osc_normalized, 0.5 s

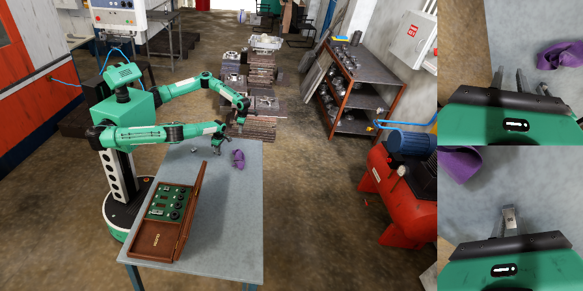R 565 236 804, 0 0 -100, -8 -100 0, 24. L 663 408 902, 0 0 -100, 11 -99 0, 29. Base. Camera 1045 -1007 1899, -28 74 -62, 92 38 4

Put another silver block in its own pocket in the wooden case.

[-0.031, -0.136, 0.392, 0.007, -0.007, 0.013, 0.72, 0.000, 0.000, 0.000, 0.000, 0.000, 0.000, 0.48, 0.000, 0.000, 0.000]
